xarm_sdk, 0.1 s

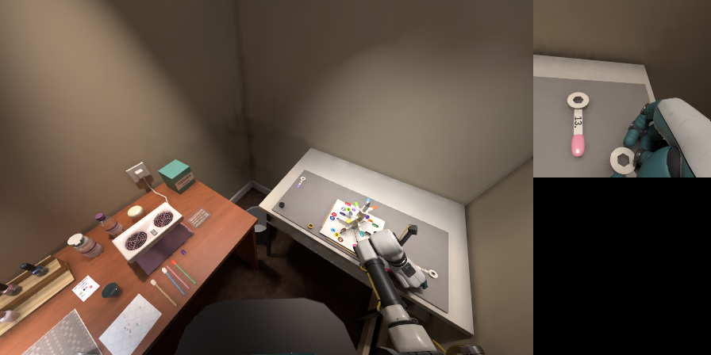R 274 -529 789, 21 -36 -91, -86 -50 0, 18, tips 17 24 107, 17 69 107, 6 43 74, -10 40 66, -22 39 59. Base. Camera 75 -6 1516, 70 -1 -71, -2 -100 0
arm.set_servo_cartesian([274.4, -528.5, 789.0, 179.9, -24.8, -59.7])
arm.set_gripper_position(157)
arm.move_thumb(17.0, 23.6, 106.5)
arm.move_index(17.2, 69.3, 107.4)
arm.move_middle(6.2, 43.3, 74.2)
arm.move_ring(-9.9, 40.1, 65.9)
arm.move_little(-21.6, 39.0, 59.4)
base.move(0.0, 0.0, 0.0)

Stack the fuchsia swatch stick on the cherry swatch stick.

arm.set_servo_cartesian([274.3, -528.5, 785.9, 179.9, -24.9, -59.7])
arm.set_gripper_position(121)
arm.move_thumb(17.7, 26.4, 106.5)
arm.move_index(17.6, 64.9, 107.4)
arm.move_middle(6.3, 43.3, 73.8)
arm.move_ring(-9.9, 40.2, 65.6)
arm.move_little(-21.1, 38.9, 58.7)
base.move(-0.2, 0.1, 0.0)
